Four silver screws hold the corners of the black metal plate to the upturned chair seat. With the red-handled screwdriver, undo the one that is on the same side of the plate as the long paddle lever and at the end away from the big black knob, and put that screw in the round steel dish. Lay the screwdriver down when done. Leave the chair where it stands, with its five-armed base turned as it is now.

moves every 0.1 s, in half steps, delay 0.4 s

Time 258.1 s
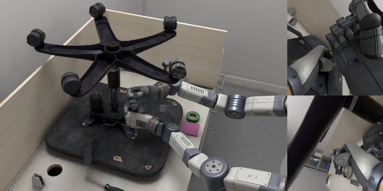C539 R497683463477480405403511521000t535565602i520542564m506540564r490537559l478537554e596707491 L494711497473503596596494527000t516437610i521457566m505461566r490466560l478463560e561697401

L498504508517472481500t505485489
L498504508517474481500i500500495m502498497r501499494
L502506511514480483500t505484488r501499493
Lm501498496
Lt503484488r501499493l501499497
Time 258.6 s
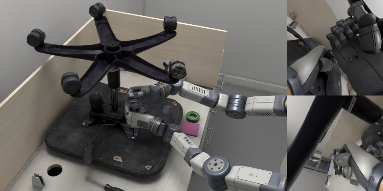C539 R498683463475480405404513523000t535565602i520542564m506540564r490537559l478537554e597708492 L494710496466497594594499534000t517437610i521458567m505461565r490464563l477465557e563698404

hold
hold
R499544512l499500501 L507506512513490481500
R501544515 L507508514512488478500
R503544515 L505508514508486477500
R503544515 L503510511508482475500t502484488i500500496m499498498r499497498
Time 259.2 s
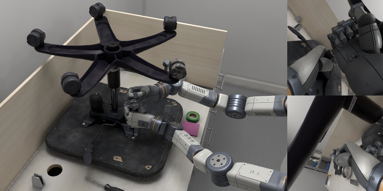C539 R498683463475480405403513523000t535565602i520542564m506540564r490537559l478537554e597708492 L492710496460496591592499540000t517437610i521458567m506461565r491466561l478466557e566698408

L504508509510484476500t501483488i500500495m498497498r499497499
Lt500483487r498497500
R500544510 Lt499483487i499499495r499497499
Rl500500499 Lm500498497r499498497
Lt500483487m501498496r501498496
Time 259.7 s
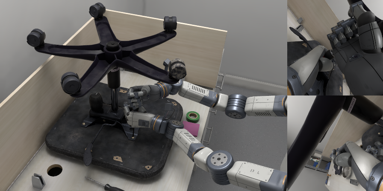C539 R498683464476480405403512522000t535565602i520542564m506540564r490538559l478538555e597708492 L492710496456498590590499544000t517437610i521458567m506461565r491465561l478466558e567698410

Lm502499495r502499494
Lt501483487i501500494m503499494r502499493
Lr502499493
Li502500494m503499494
Lt501483487
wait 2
Rl500500501
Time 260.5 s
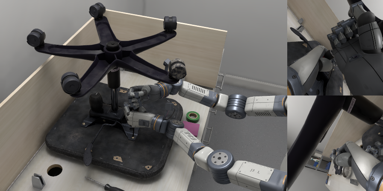C539 R498683464476479405403512522000t535565602i520542564m506540564r490537559l478538554e598708492 L492710496456498590590499544000t516438610i521459566m506461565r491465561l478465558e567698410

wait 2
R499546512 L504510509509486473500
R501544515 L502510509507482471500
R503544515 L501510506507480471500
R503544513 L501512504508478469500
hold
Rl499500500 L503510505509484471500
Lt503483488i498499496m498497499r498497498
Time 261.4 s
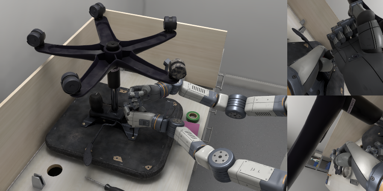C539 R499683464476480405403512521000t535565602i520542564m506540564r490538559l479538555e598708492 L491711496453500588588498547000t517438610i521459566m507461565r491465561l478465559e568698411

Lt502483488i498499494m497497499r497497499
L503510505509486473500i498499494m497496499r497497499
R498544510488506489500 L503510505507490481500i498499494r498498497
R496544509488510489500 L501508504502496490500m500497497r499498496
R496544509490510489500 L499508504497504495500i499499494m502498496r501499494
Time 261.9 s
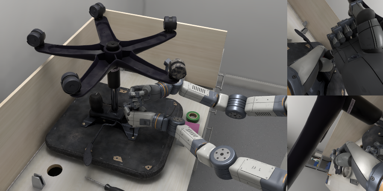C539 R499683464477479405403511521000t535565602i520542564m506540564r490538559l478538555e598708492 L491711496450501587587498550000t517438610i520459566m505461566r490465562l478464560e570697413

R494544509490510491500 L497506503496512499500
R492544506488508491500 L498506501497522495500
R493544504488508491500 L500506500498528491500t505484488i502500495m502500497r501498497
R493544504487508493500 L502506500498532491500t505485489i502500494m502499496
R495544505487508493500l500500499 L504504501498534493500t506485489i502500494m502499495r502498496
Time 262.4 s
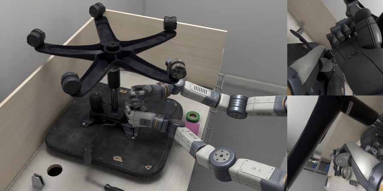C539 R499683465472480406404512526000t535565602i520542564m506540564r490538559l478538555e599709493 L493711497456501590590505544000t516437610i519458566m504460566r489465561l478465559e569698412

R494544507488508491500 L506504501499538494500m502499494r502499494l501500496
R494544507490508491500 L508502500499538494500t503485489i501500494m501499493r501499493e478490470
R495544505489506493500l500499500 L506502499498534493500t502485489i499500495m500500494r499500493e483486477
R495544505487506493500 L504502499498530493500
L503502497498524491500
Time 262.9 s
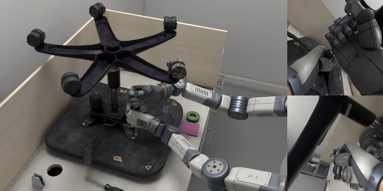C539 R498683465466480408406512532000t535565602i520542564m506540564r490538559l478538554e600711493 L497712499481503598598505519000t518437609i522457566m506459565r491464563l478466558e562699402

L501502494t501485489i499504497m499503498r499498497
Lt500485489i498505498m498504498r499497500l501500498
Lt499485489m498505497r499496501l501500497
Rl499500501 Lm498505497
L501500494502502499500t500484488i499504498m499504496r500496500
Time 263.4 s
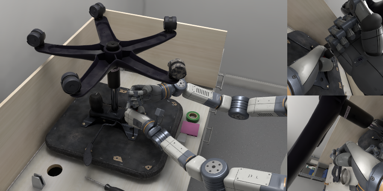C539 R497684466463481409407512535000t535565602i520542564m506540564r490537559l478537554e601711494 L499712500502506600600503498000t518436609i521455566m506457565r491466559l478466555e560696399

L498500493502494499500m501502495
L493500494502488499500
R498542501487500493500 L493500494503482497500
R497542503487498495500 L495502497502474492500t505485489i501501496m502498497r500498496
L494504501501470488500t507485489i502501495m503498496
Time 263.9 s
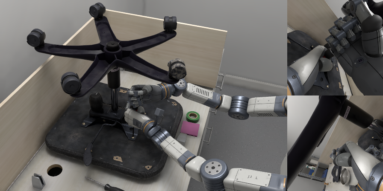C539 R497684466463481409407512535000t535565602i520542564m506540564r490537559l478537555e601711494 L499712499500505600600503500000t515436609i520457567m504461566r490464561l479466554e560697399

R501544506488496497500l499500500 L495508503495472486500t507485489i502500494r500498495
L502508507493476488500t506485489m503499495r500498497
R502544509489496495500 L504508507495478488500m501499494r500497498
L506506508t503485489i499500495m500499494r500496500
hold
